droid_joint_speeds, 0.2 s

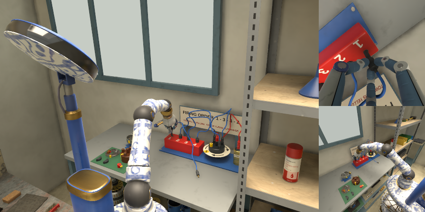R joints -28 40 -15 69 15 40 -17, 715 223 138, 50 16 -85, 75 41 52, 15, tips 0 -15 145, 14 6 145, -15 6 145. Torso joints 479. Base. Camera -582 -554 879, 78 52 -36, 53 -84 -5

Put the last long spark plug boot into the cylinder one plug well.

[0.04, 0.09, 0.02, -0.10, 0.01, 0.01, -0.02, 1.00, 0.000, 0.000, 0.000, 0.000, 0.000, 0.000, 0.000, 0.000, 0.000, 0.000, 0.000, 0.000, 0.00]
